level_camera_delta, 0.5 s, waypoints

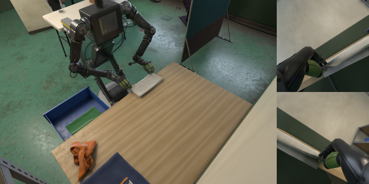R -119 1029 948, 66 53 -54, 36 -85 -39, 0, tips 15 39 124, 21 53 127, 4 52 125, -13 52 123, -29 54 110. L 58 1030 1113, 49 53 -69, -35 85 40, 0, tips 17 -38 124, 21 -54 127, 2 -52 126, -13 -52 122, -30 -54 111. Base. Camera 1849, -3 76 65, 100 5 0

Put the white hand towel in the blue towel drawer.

R500500503495500495567t500467500i500535498m500535500r501536499l502536499 L499501502495500495566t498532501i500467498m502464499r501464499l503464498 B500500500
